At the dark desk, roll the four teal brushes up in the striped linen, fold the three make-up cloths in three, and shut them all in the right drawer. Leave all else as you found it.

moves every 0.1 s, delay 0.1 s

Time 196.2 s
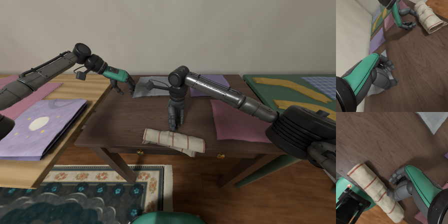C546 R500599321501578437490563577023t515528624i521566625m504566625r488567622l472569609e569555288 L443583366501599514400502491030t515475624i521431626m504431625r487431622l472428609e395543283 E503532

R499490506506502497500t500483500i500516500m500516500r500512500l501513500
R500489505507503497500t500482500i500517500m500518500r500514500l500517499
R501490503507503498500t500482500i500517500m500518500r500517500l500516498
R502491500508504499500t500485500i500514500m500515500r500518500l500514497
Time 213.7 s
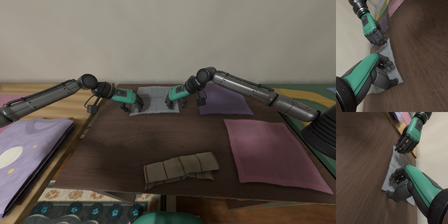C547 R505599348501598521400499510032t515524624i521570625m504571625r488571621l472573609e584550278 L454599345501598520401504484032t515476624i521430626m504430625r487429621l472428609e381548262 E503532

R498500496
L498500497
R499501498
hold
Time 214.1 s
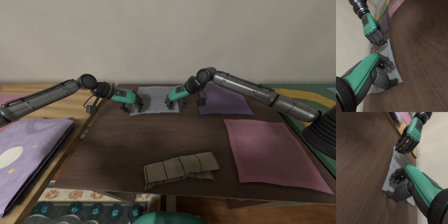C547 R505598347501598521400499510032t515524624i521570625m504571625r488571621l472573609e584550278 L454598344501598521401504484032t515476624i521430626m504430625r487429621l472428609e380548261 E503532

hold
R498502499 L499503500
R497503499499501500500 L499505501500498500500
R496505499498501501500 L499507501499496500500
R495506499 L500508502498495499500
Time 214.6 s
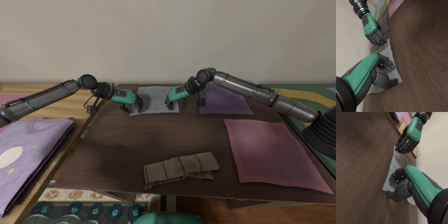C547 R504599347501598521401499510032t515524624i521570625m504571625r488571621l472573609e584550278 L454599344500598520402504483032t515476624i521430626m504430625r487429621l472428609e380548261 E503532

R494506499499500501500 L500508502498495499500
R495506499498501500500 L500507502498496500500
R496505499 L499506501499497500500
R497504498499501500500 L499504501
